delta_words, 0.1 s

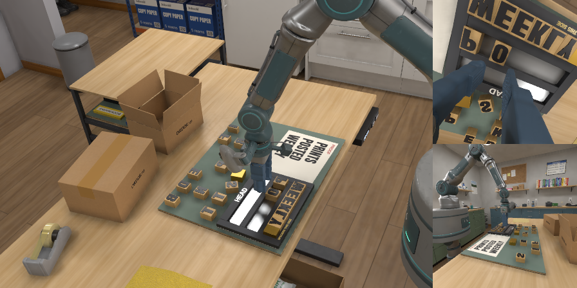R 28 917 957, 0 100 1, -39 0 -92, 32. Base. Camera 982, -6 62 78, 99 10 0

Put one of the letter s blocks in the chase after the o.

R left 42 up 3 away 16 ccw 12 B500500500
